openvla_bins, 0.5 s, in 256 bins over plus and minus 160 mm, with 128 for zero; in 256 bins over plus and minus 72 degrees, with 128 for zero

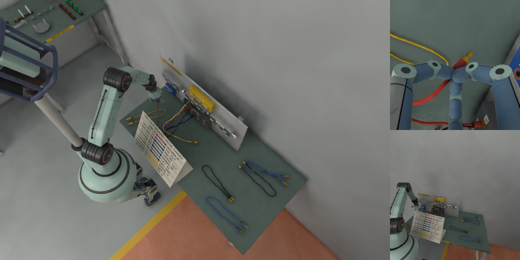R -256 -213 1695, 15 38 91, 92 -38 1, 1, tips 0 -10 133, 4 3 130, -9 7 134. Base. Camera 2278, -2 -43 -90

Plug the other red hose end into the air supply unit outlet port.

149 133 134 120 171 118 0 128 128 128 128 128 128 128 128 128 128 128 128
